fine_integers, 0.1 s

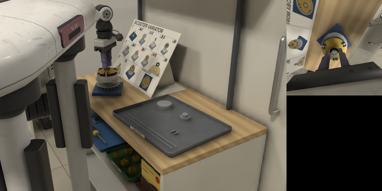R 773 -112 128, 1 -1 -100, -94 34 -1, 28. Base. Camera -541 -380 558, 91 8 -40, 8 -100 -1
77274,-11206,12771,18043,-25699,185,2811,0,0,0

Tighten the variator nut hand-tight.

77314,-11166,12769,20947,-23355,131,2811,2,-3,1
